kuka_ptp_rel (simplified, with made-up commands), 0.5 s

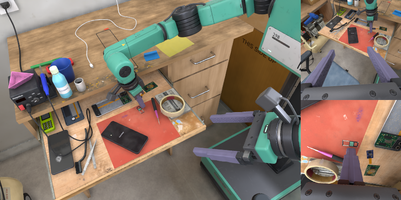R joints 66 34 -62 43 -114 98 -4, 509 -268 23, -22 -3 -97, 15 -99 0, 0. L joints 44 55 -26 104 -85 69 -25, 491 88 273, 40 -70 -59, -85 -52 5, 80. Torso joints 689. Camera 690 277 686, -25 -62 -75, -89 45 -8

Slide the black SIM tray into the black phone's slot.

R: PTP_REL {A1 0.75, A2 2.39, A3 -4.75, A4 9.49, A5 -1.20, A6 -2.84, A7 -31.95}
R: GRIP(24.0)
